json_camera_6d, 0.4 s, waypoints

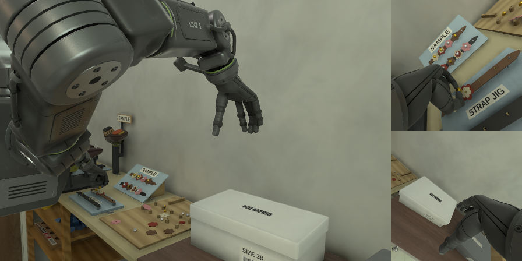R 76 -2 619, -3 99 13, 73 -7 68, 81, tips 13 -10 103, 18 89 104, 3 90 105, -11 90 102, -24 88 86. L -435 262 1347, -2 99 13, -74 7 -67, 2, tips 15 -28 90, 15 -47 92, 5 -37 53, -9 -36 47, -18 -35 43. Base. Camera 494, 2 -99 -13
{"right": {"position": [0.076, -0.002, 0.619], "rotation": [-0.683, -0.110, 0.722, 0.730, -0.068, 0.680], "gripper": 0.081, "thumb": [0.013, -0.010, 0.103], "index": [0.018, 0.089, 0.104], "middle": [0.003, 0.090, 0.105], "ring": [-0.011, 0.090, 0.102], "little": [-0.024, 0.088, 0.086]}, "left": {"position": [-0.435, 0.262, 1.347], "rotation": [0.672, 0.112, -0.732, -0.740, 0.070, -0.669], "gripper": 0.002, "thumb": [0.015, -0.028, 0.090], "index": [0.015, -0.047, 0.092], "middle": [0.005, -0.037, 0.053], "ring": [-0.009, -0.036, 0.047], "little": [-0.018, -0.035, 0.043]}, "base": [0.000, 0.000, 0.000]}

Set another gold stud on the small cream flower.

{"right": {"position": [0.076, -0.002, 0.619], "rotation": [-0.683, -0.112, 0.722, 0.730, -0.068, 0.680], "gripper": 0.081, "thumb": [0.013, -0.010, 0.103], "index": [0.018, 0.089, 0.104], "middle": [0.003, 0.090, 0.105], "ring": [-0.011, 0.090, 0.102], "little": [-0.024, 0.088, 0.086]}, "left": {"position": [-0.433, 0.272, 1.346], "rotation": [0.672, 0.112, -0.732, -0.740, 0.074, -0.668], "gripper": 0.000, "thumb": [0.016, -0.035, 0.088], "index": [0.017, -0.040, 0.089], "middle": [0.005, -0.037, 0.053], "ring": [-0.009, -0.035, 0.048], "little": [-0.018, -0.035, 0.043]}, "base": [0.000, 0.000, 0.000]}
